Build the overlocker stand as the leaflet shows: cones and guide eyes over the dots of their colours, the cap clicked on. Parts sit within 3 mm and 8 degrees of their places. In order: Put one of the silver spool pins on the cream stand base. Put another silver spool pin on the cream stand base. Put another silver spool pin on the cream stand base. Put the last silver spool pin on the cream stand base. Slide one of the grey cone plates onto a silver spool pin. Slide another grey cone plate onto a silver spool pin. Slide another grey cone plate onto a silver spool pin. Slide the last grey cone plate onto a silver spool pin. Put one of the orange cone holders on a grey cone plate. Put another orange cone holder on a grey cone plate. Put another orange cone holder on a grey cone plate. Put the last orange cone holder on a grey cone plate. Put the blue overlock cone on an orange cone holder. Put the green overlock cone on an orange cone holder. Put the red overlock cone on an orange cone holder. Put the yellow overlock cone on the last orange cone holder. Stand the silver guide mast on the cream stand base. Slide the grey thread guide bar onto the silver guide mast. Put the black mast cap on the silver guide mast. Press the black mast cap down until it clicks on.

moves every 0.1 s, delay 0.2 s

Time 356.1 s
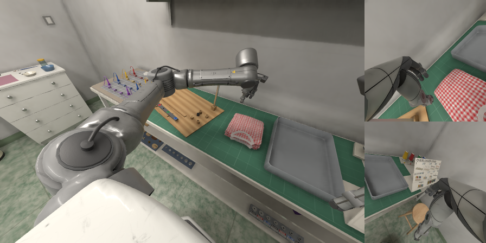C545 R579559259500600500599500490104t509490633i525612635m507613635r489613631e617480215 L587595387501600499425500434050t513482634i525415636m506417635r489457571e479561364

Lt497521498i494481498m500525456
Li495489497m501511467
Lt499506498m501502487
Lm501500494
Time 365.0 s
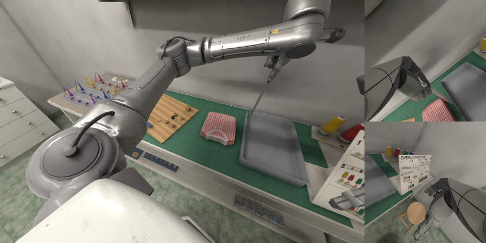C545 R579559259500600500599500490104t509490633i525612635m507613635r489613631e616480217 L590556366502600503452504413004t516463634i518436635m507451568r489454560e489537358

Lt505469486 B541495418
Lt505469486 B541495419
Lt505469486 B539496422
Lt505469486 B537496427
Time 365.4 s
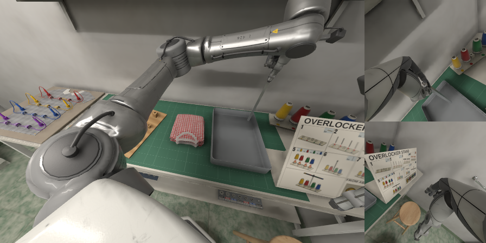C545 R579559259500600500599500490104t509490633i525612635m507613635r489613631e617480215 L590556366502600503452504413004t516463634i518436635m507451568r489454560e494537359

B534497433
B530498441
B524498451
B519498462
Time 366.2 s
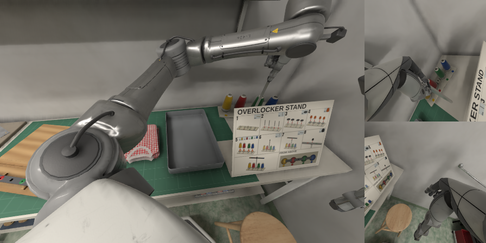C545 R579559259500600500599500490104t509490633i525612635m507613635r489613631e616480215 L589556365501600504452504413004t516463634i518436635m507451568r489454560e493537359

hold
hold
hold
hold
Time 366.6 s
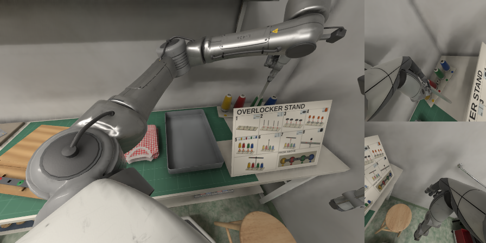C545 R579559259500600500599500490104t509490633i525612635m507613635r489613631e617480215 L590556366502600504452504413004t516463634i518436635m507451568r489454560e494537359

hold
L499499499
L501500501500498500500
L504502504500496500500
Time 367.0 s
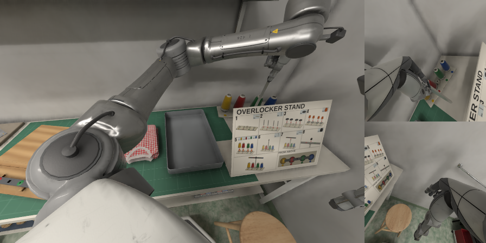C545 R579559259500600500599500490104t509490633i525612635m507613635r489613631e617480215 L590556366502600503452504413004t516463634i518436635m507451568r489454560e494537359

L507504507500494500500
L510506510500492500500
L513507514501489500500
L516508517501487499500
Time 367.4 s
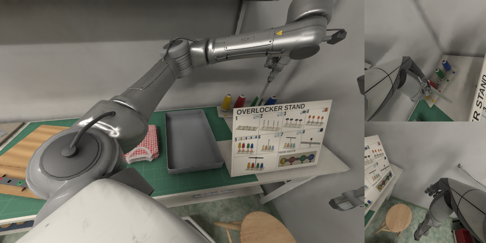C545 R579559259500600500599500490104t509490633i525612635m507613635r489613631e617480215 L593558369501600503459503409004t516463634i518436635m507451568r489454560e498538358

L517509521500485499500
L516509524500484499500
L513507523501485500500
L509505522501487500500
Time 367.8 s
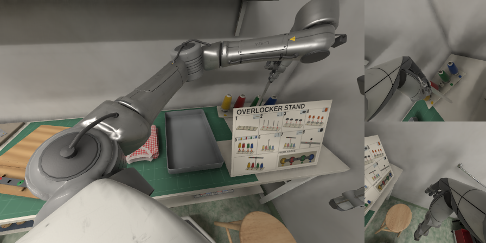C545 R579559259500600500599500490104t509490633i525612635m507613635r489613631e617480215 L600562378501600503479503402004t516463634i518436635m507451568r489454560e507539353

L506503522501491499500
L504502523501495499500
L503501528
L503500533
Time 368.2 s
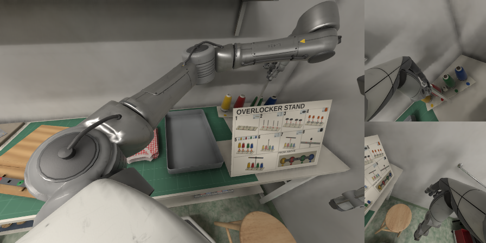C545 R579559259500600500599500490104t509490633i525612635m507613635r489613631e617480215 L603565387500600503492503400004t516463634i518436635m507451568r489454560e515539349

L503500533
L501500530
L500499523
L499498516
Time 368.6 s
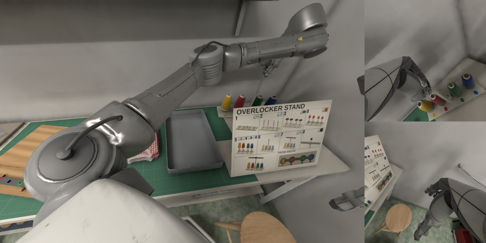C545 R579559259500600500599500490104t509490633i525612635m507613635r489613631e617480215 L605566401500600503493503400004t516463634i518436635m507451568r489454560e520538344

L499498508
hold
L499499500
hold
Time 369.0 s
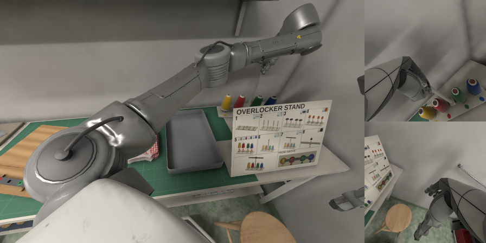C545 R579559259500600500599500490104t509490633i525612635m507613635r489613631e617480215 L605565405500600503492503400004t516463634i518436635m507451568r489454560e523537342

hold
hold
hold
L497499499
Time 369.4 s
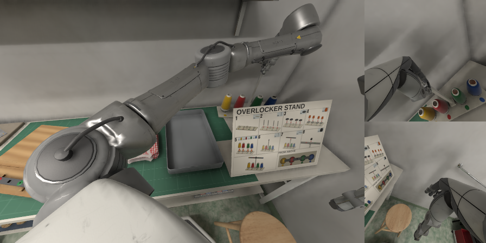C545 R579559259500600500599500490104t509490633i525612635m507613635r489613631e617480215 L606565406501600504492504400004t516463634i518436635m507451568r489454560e523537342

hold
L497499498
hold
hold
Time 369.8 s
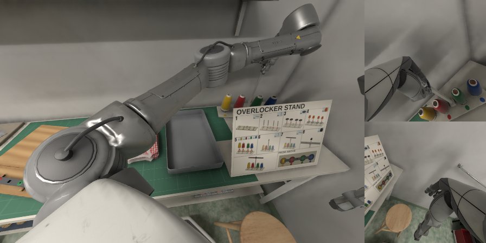C545 R579559259500600500599500490104t509490633i525612635m507613635r489613631e617480215 L605565405501600504492504400004t516463634i518436635m507451568r489454560e522538343

hold
L498500499500499500500
hold
L498501498501498500500
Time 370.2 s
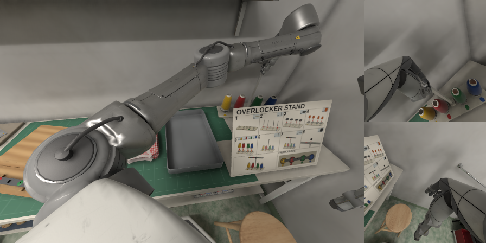C545 R579559259500600500599500490104t509490633i525612635m507613635r489613631e617480215 L605566405501600504493504400004t516463634i518436635m507451568r489454560e522538343

L498502498501497500500
L498503498501497500500
L498502498501498500500
L498502498501498501500
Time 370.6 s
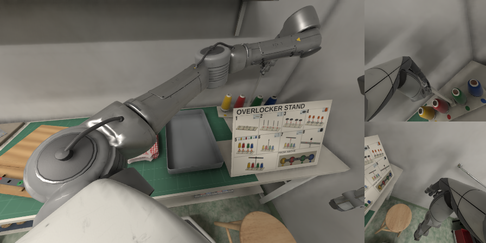C545 R579559259500600500599500490104t509490633i525612635m507613635r489613631e617480215 L605567405500600505496505400004t516463634i518436635m507451568r489454560e523538342

Le504497495
Lt508469486
Lt508469486
Lt508469486
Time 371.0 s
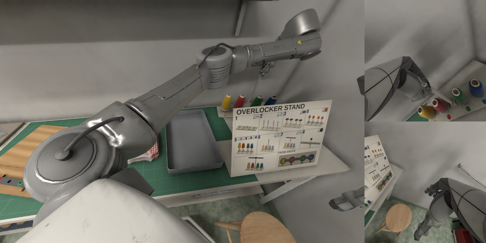C545 R579559259500600500599500490104t509490633i525612635m507613635r489613631e617480215 L605568405499600506498506400004t516463634i518436635m507451568r489454560e523538342

Lt508469486
Lt508469486
Lt508469486
Lt508469486
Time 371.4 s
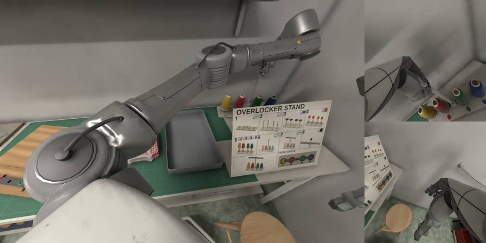C545 R579559259500600500599500490104t509490633i525612635m507613635r489613631e617480215 L605568405499600506498506400004t516463634i518436635m507451568r489454560e523538342

Lt508469486
Lt508469486
Lt508469486
Lt508469486
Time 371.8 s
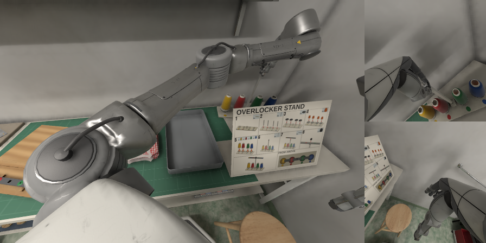C545 R579559259500600500599500490104t509490633i525612635m507613635r489613631e617480215 L605568405499600506498506400004t516463634i518436635m507451568r489454560e523538342

Lt508469486
Lt508469486
Lt508469486
L498500499t508469486
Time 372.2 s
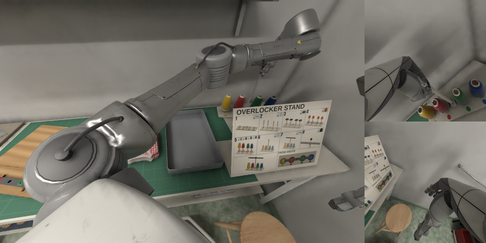C545 R579559259500600500599500490104t509490633i525612635m507613635r489613631e617480215 L605568405499600506498506400004t516463634i518436635m507451568r489454560e523538342

L498502499t508469486
L498503498t508469486
L498504498t508469486
L498505499t508469486
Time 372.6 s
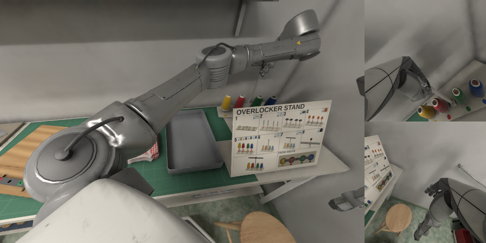C545 R579559259500600500599500490104t509490633i525612635m507613635r489613631e617480215 L605569405499600506498506400004t516463634i518436635m507451568r489454560e523538342

L498505499t508469486
L498505499t509469486
L498504499t509469486
L498504499t509469486
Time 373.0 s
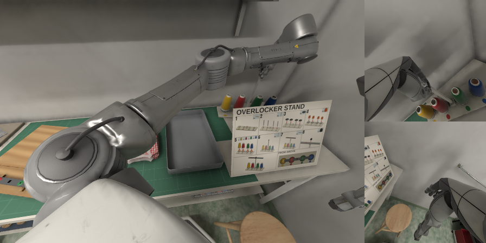C545 R579559259500600500599500490104t509490633i525612635m507613635r489613631e617480215 L605571405499600506498506400004t516463634i518436635m507451568r489454560e523540343

L498505499t509469486
L498505499t509469486
L498505499t509469486
L498505499t509469486
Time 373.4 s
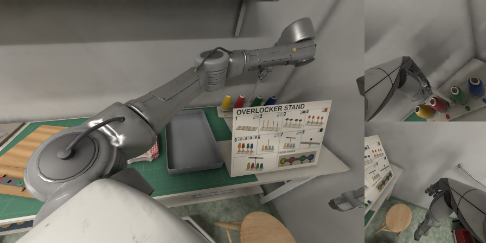C545 R579559259500600500599500490104t509490633i525612635m507613635r489613631e617480215 L605574405499600506498506400004t516463634i518436635m507451568r489454560e522541343

L498505499t509469486
L499504499t509469486
L499502499t509469486
Lt509469486
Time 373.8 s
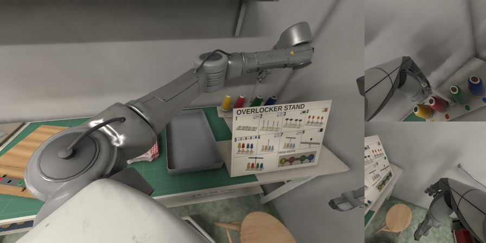C545 R579559259500600500599500490104t509490633i525612635m507613635r489613631e617480215 L605576405499600506498506400004t516463634i518436635m507451568r489454560e522543344

Lt509469486
Lt509469486
L498499499t507476491i503524490
Lt503492498i501509498
Lt500501500i499500500
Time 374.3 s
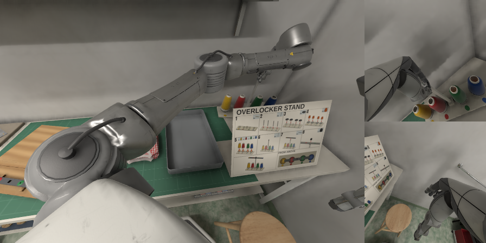C545 R579559259500600500599500490104t509490633i525612635m507613635r489613631e617480215 L605576405499600506498506400004t516463634i520436636m507451568r489454560e522543344

Li496500500
Lt500501499i499499499
Li499499499
Lt500502500i499497499
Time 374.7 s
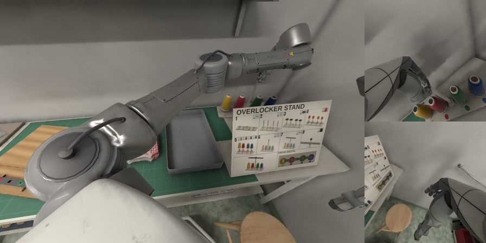C545 R579559259500600500599500490104t509490633i525612635m507613635r489613631e617480215 L605576405499600506498506400007t516466634i519434636m507451568r489454560e522543344

Lt499504500i498495499m500501504r500501503
Lt499504501i498496500m500502507r500502506
Lm500502508r500503507
Lr500502507
